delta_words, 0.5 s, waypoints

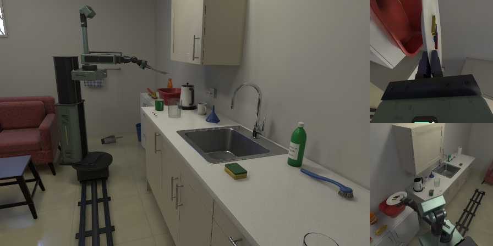R -375 187 2726, 86 43 28, 41 -90 14, 6. Base. Camera 1441, 1 28 96, 100 -3 0

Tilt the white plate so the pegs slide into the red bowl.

R right 31 down 46 away 8 tipnear 6 ccw 1 tipleft 17 close 6 B500500500
